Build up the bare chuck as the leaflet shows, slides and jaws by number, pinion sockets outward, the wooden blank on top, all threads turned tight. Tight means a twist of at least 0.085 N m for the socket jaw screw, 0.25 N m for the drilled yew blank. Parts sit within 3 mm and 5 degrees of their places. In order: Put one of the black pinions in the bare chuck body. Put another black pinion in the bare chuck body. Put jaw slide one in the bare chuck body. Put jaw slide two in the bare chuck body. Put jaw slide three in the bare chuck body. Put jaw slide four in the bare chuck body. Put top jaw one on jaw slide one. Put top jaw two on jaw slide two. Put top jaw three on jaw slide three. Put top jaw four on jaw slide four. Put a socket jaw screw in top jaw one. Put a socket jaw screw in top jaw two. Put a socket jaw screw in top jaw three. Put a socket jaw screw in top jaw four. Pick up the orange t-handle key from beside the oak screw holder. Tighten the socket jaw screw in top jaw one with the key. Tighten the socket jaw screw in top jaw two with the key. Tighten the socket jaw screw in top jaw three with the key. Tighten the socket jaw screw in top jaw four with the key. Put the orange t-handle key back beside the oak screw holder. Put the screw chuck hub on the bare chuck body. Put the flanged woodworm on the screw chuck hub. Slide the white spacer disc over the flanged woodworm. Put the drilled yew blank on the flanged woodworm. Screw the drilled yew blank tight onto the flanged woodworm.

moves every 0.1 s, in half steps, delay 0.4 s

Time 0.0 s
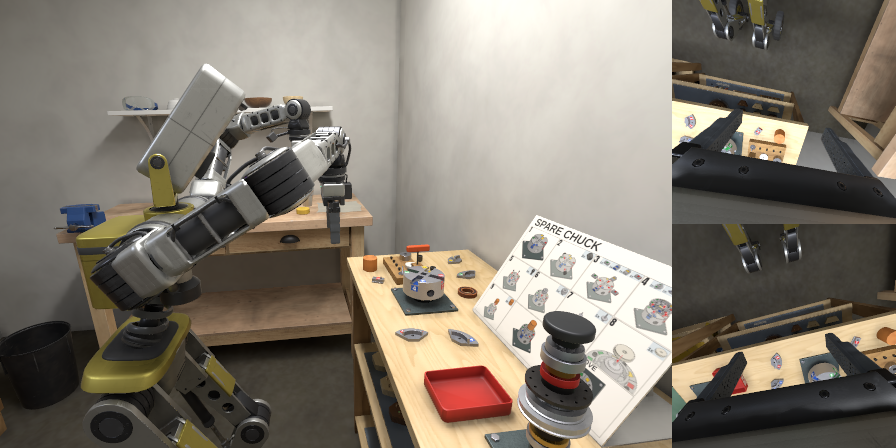C516 R497564444500600500491500600110e479520375 L472545518500600500490500600110e406508543

hold
R500494500 L500494500
R500482500e500482500 L500482500e500482500
R500464500e500464500 L500464500e500464500
R500452500e500454500 L500452500e500454500
R500448500e499454502 L500448500e500454497
R500452500e499456502 L500452500e500456497
R500458500e500458500 L500458500e500458500
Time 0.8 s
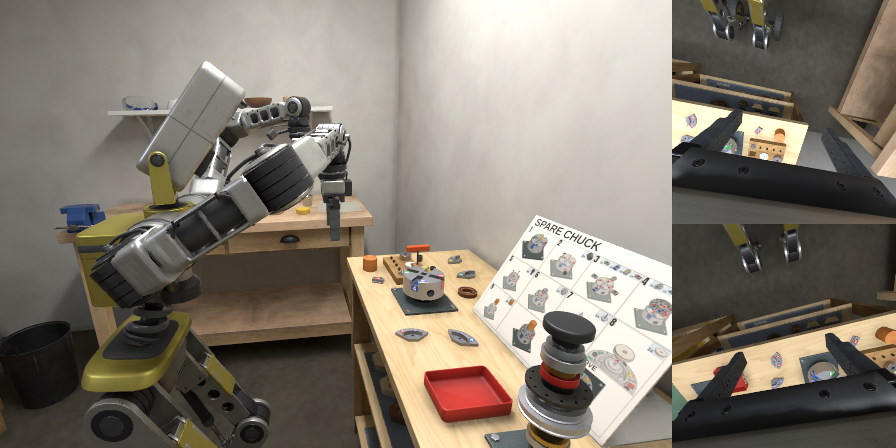C516 R497560444500600500491500600110e478517375 L472541518500600500490500600110e406504542

R500460500e500458500 L500460500e499458502
R500468500e501460498 L500468500e499462504
R500484500e503474497 L500484500e499474504
hold
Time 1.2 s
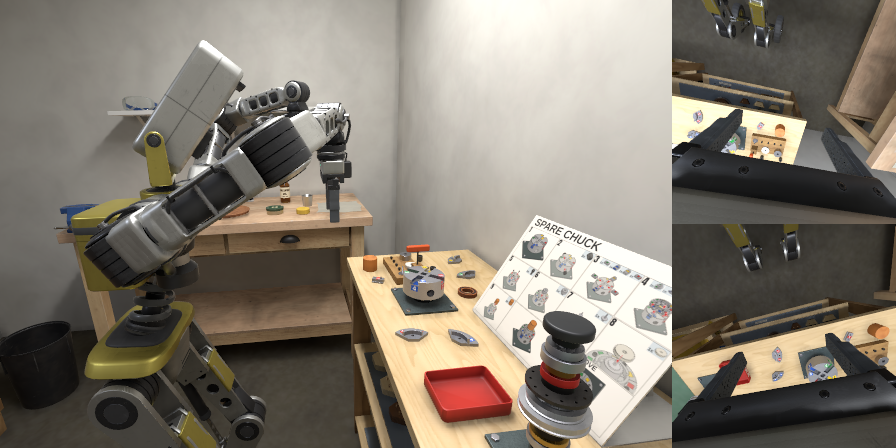C516 R497551444500600500491500600110e478509375 L472532518500600500490500600110e406496542

hold
hold
hold
hold
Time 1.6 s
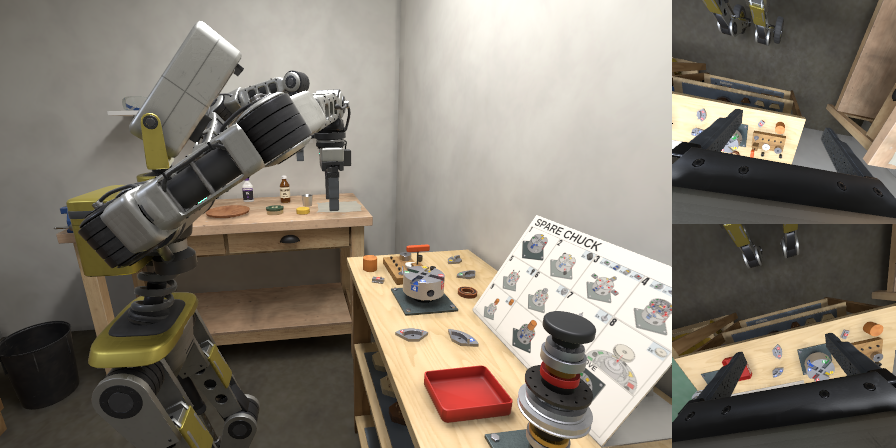C516 R497546444500600500491500600110e478501375 L472527518500600500490500600110e406489542

B502500504
B507500513
B513500526
L502500501 B518501537
L500500503 B523501547
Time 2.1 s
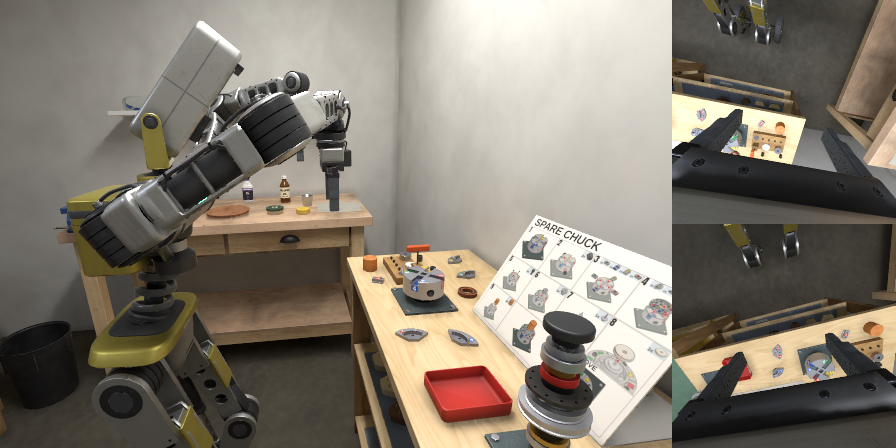C516 R497546444500600500491500600110e479502375 L472527518500600500490500600110e406489543

R500500503 B528501556
R500500503 B532502565
B535502571
L499502502 B538503576
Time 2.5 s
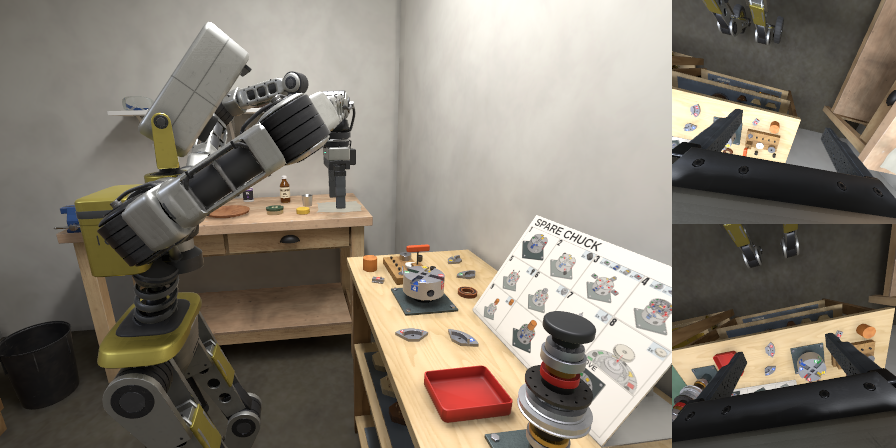C516 R501546453500600500482500598110e491502384 L470526524500600500482500598110e402489544

B539503579
B540503580
L499500502 B539503580
B538503578
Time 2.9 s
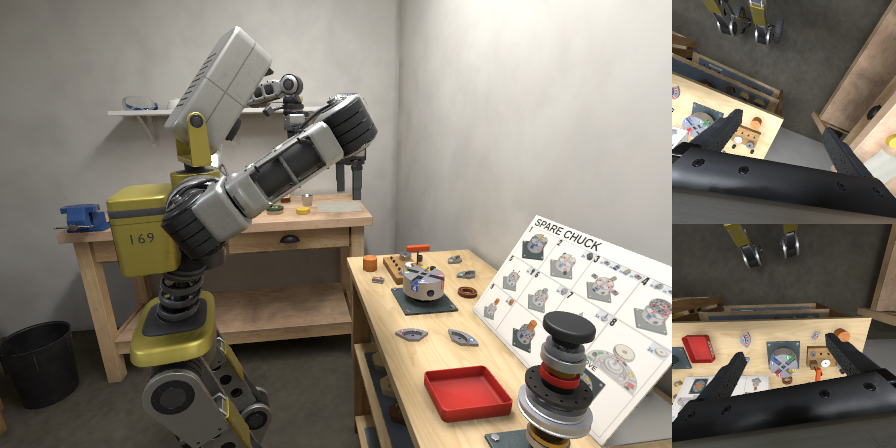C516 R508546472500600500466500594110e507502401 L465526538500600500466500594110e395489545

B537503574
B534502568
B530501562
B526501553
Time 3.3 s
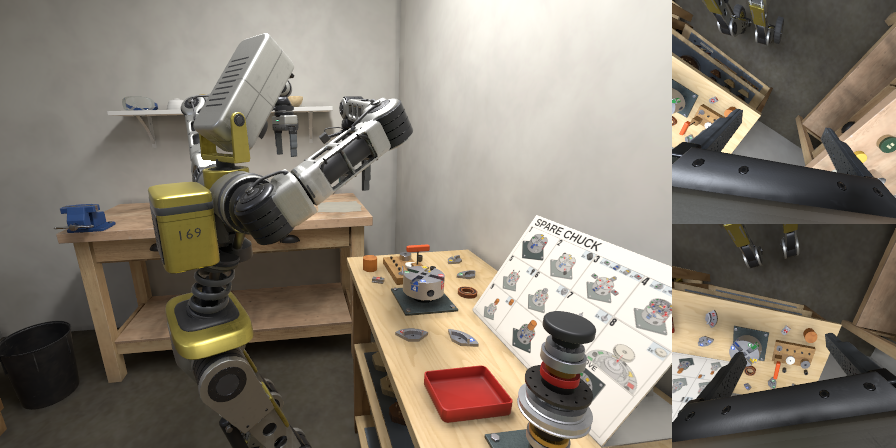C516 R512546501500600500445500583110e528502431 L455527554500600500445500583110e385489545

L501498498 B522501544
B516501533
B510500522
R500498497 B505500510
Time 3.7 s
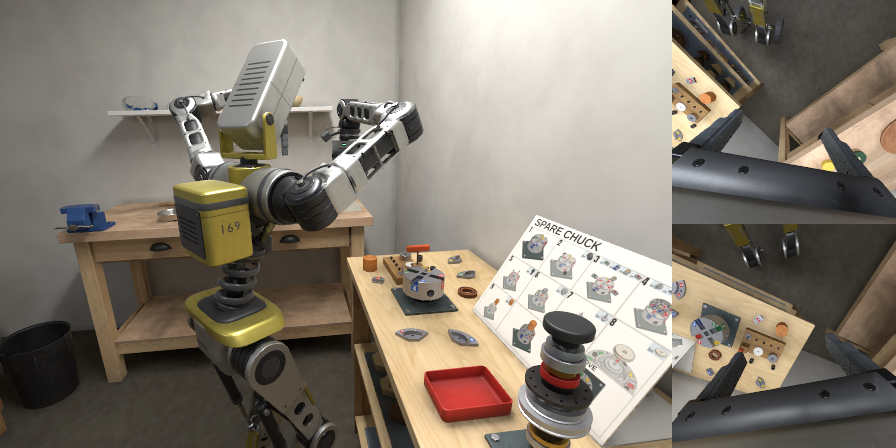C516 R509546526500600500429500570110e539502461 L443527567500600500429500570110e376489543

R501498496
hold
hold
L500500500
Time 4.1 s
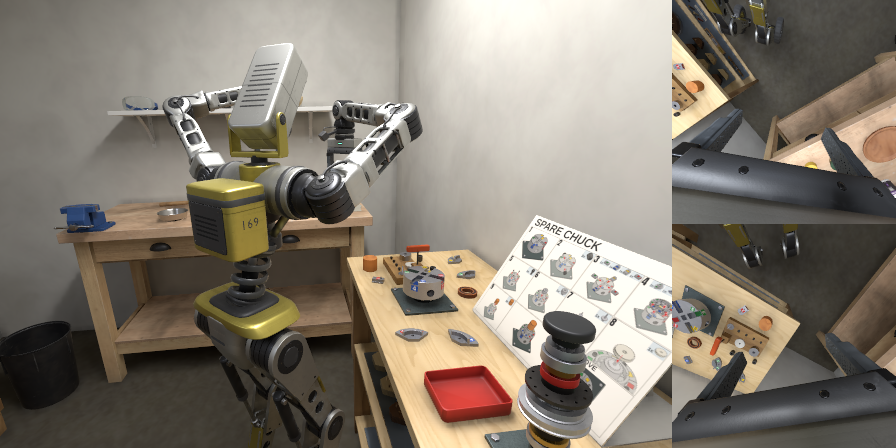C516 R506546538500600500422500563110e543502477 L436527572500600500422500563110e372489542

hold
hold
R521518500495514506500
R543540500487532512500
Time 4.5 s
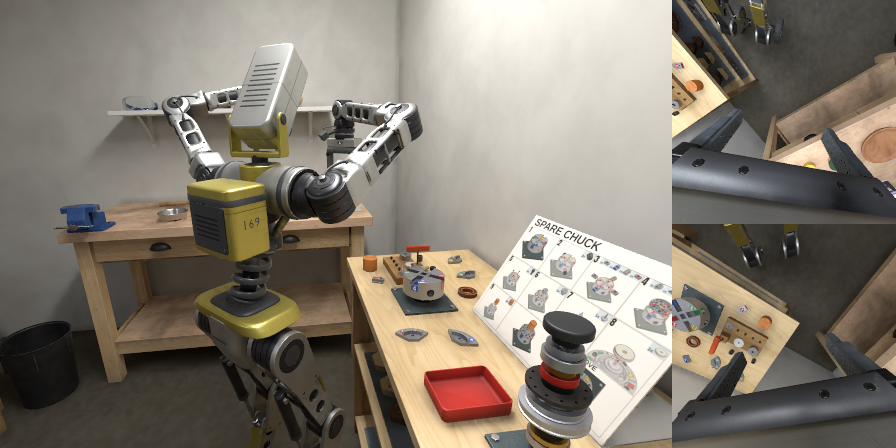C516 R506546538500600500422500562110e543502477 L435526572500600500422500562110e372489542

R567562502483548520500
R580572502481558526460
R587578503482564530460
R587580506485564532460e545562475
R587580509490564533466
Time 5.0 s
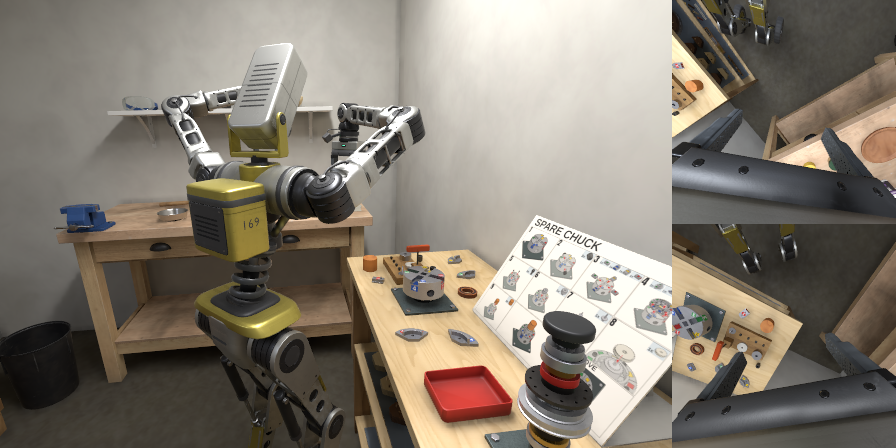C516 R510549538495600496429499570110e546505477 L435526572500600500422500562110e372489542

R585578512494564534500
R586578513497564534500
R588576515501564535500
R589576516507566535500
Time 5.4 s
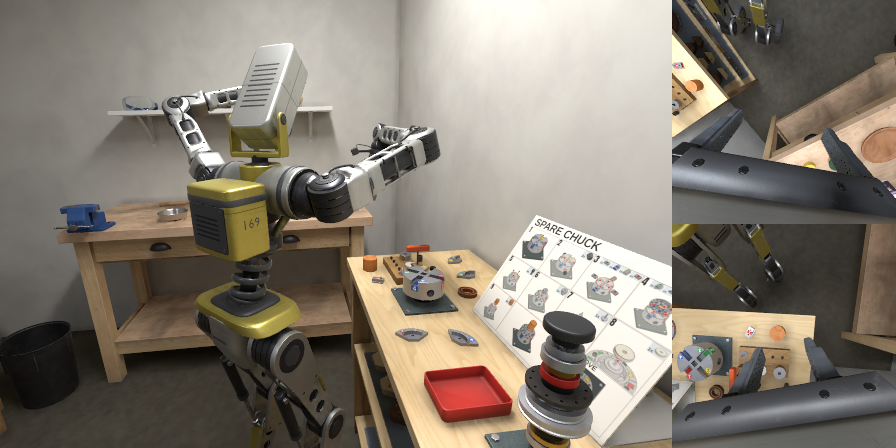C516 R528566539471595491467499594049e555518473 L435526572500600500422500562110e372489542

R591576517511566533500
R589576519514564530500e515564468
R584576519518560528500
R571580519520558525500e503580463
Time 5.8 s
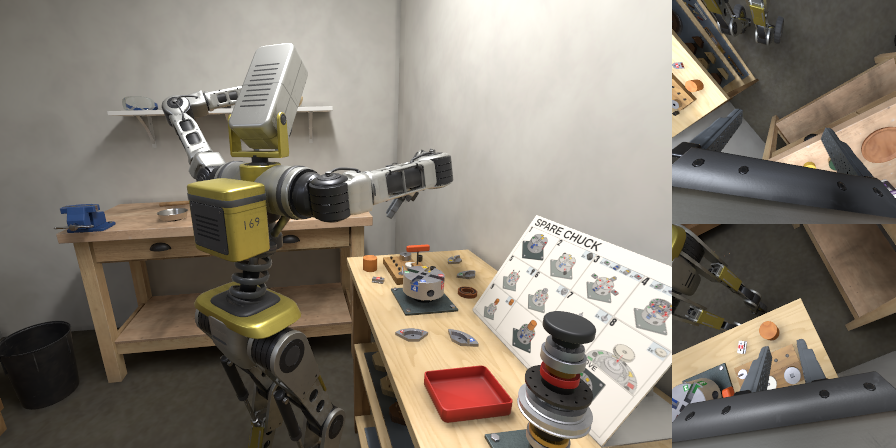C516 R546582542446584508514500599036e563533467 L435526572500600500422500562110e372489542

R555582516519554521500e497588461
R535574512517542514500
R516558509513530509500
R505532504507516504500
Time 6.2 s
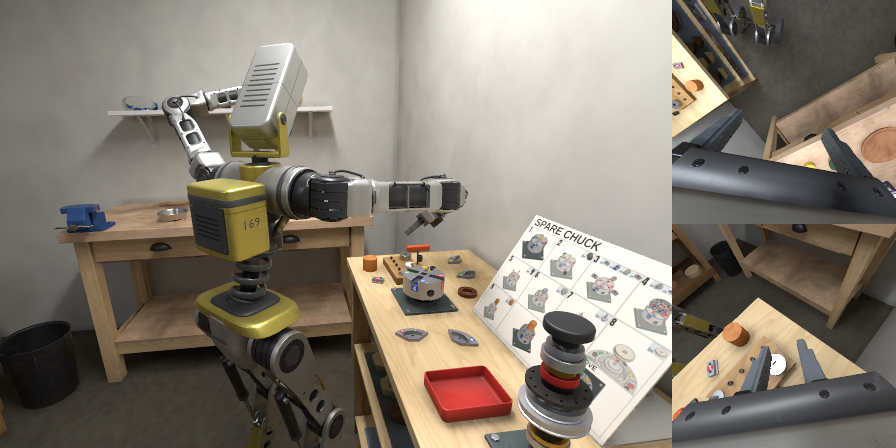C516 R565598546440568542557500582036e566547460 L435526572500600500422500562110e372489542

hold
hold
R499500502
hold
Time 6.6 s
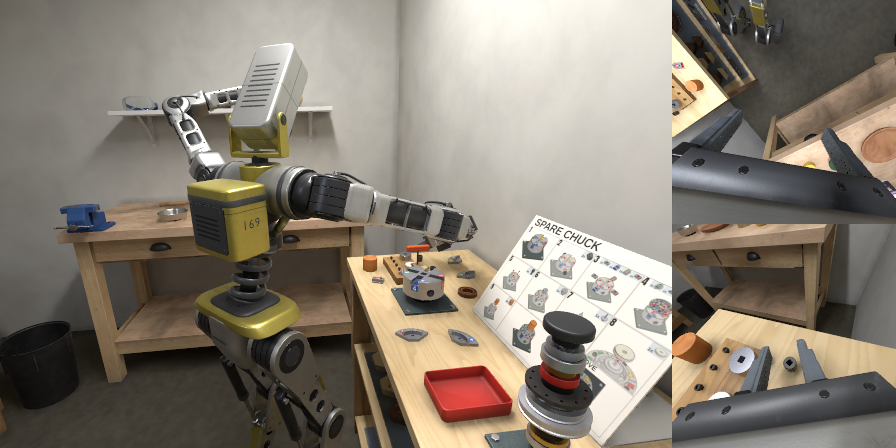C516 R573614548450554567580500560036e565563453 L435526572500600500422500562110e372489542

hold
R500510500502500501500
R498520499
R498524499
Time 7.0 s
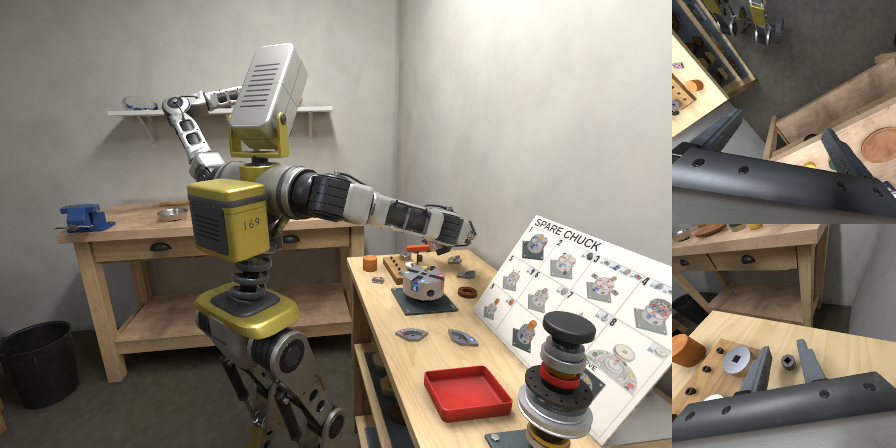C516 R574615548451553569582500558036e565564452 L435526572500600500422500562110e372489542

R500520500
R500514500
hold
hold
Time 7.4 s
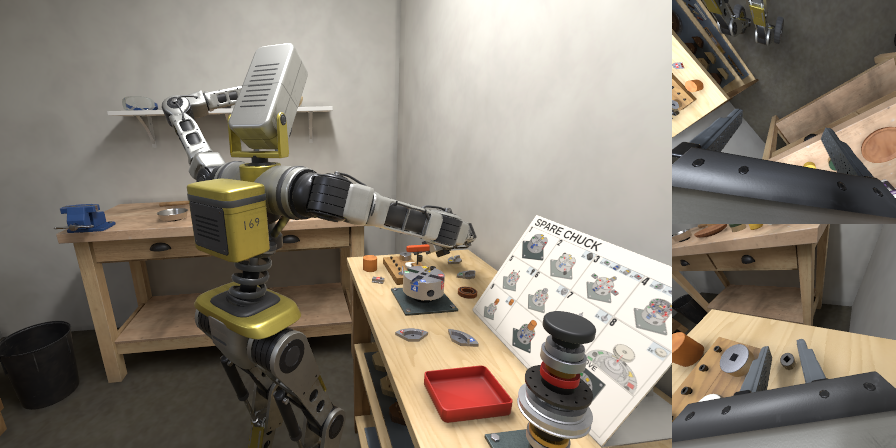C516 R573617548451553569582500558036e564565452 L435526572500600500422500562110e372489542

hold
R501500498500500500464
hold
hold
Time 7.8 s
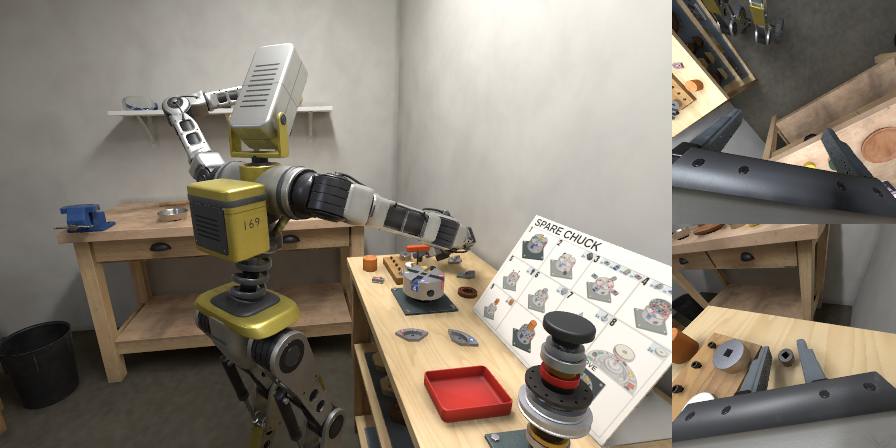C516 R573620548451553569582500558036e563567454 L435526572500600500422500562110e372489542

hold
R500486500498496499500
R500462500495492496500
R498432499492486493500
R497410495489476488500
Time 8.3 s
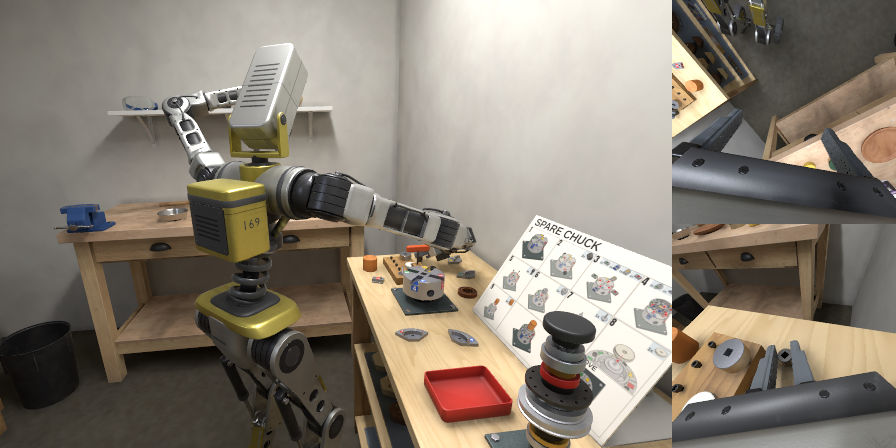C516 R573620548451553569582500558019e563567454 L435526572500600500422500562110e372489542

R496398489486468483500
R494396479484464479500
R494408455485458474500
R491426424485448469500
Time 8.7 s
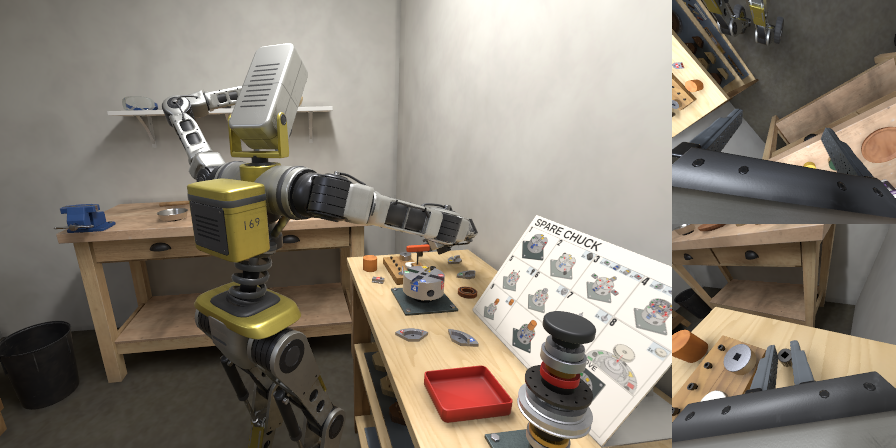C516 R573613548448556565578500562019e565562454 L435526572500600500422500562110e372489542

R489452399487442463500
R490478383491440461500e519458429
R489498375496442462500e516468411
R489504375500442463500e511478401
